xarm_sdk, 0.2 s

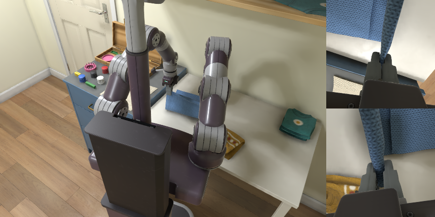R 489 -104 871, 0 0 -100, 100 -4 0, 14. L 502 106 887, 0 0 -100, -100 4 0, 5. Base. Camera -506 -231 1751, 69 26 -68, 35 -94 0
right.set_servo_cartesian([488.5, -103.5, 870.8, -179.9, -0.2, 87.8])
right.set_gripper_position(125)
left.set_servo_cartesian([501.6, 105.9, 887.0, -180.0, -0.2, -92.1])
left.set_gripper_position(50)
base.move(0.0, 0.0, 0.0)

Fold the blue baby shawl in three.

right.set_servo_cartesian([487.7, -103.5, 871.3, -179.9, -0.1, 87.8])
right.set_gripper_position(66)
left.set_servo_cartesian([500.5, 106.2, 887.5, -180.0, -0.1, -92.1])
left.set_gripper_position(40)
base.move(3.1, 0.0, 0.0)
